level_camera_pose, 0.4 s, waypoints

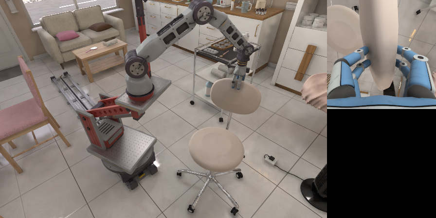R 456 738 1122, 0 100 0, 56 0 83, 54, tips 18 -35 146, 18 35 146, -18 35 146, -18 -35 146. Base. Camera 1594, -4 63 77, 100 7 0
R614685530500600500556500583054t500500500i500500500m500500500r500500500 B500500500

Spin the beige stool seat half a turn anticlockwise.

R614685531500600501556499583056t500499500i500501500m500501500r500499500
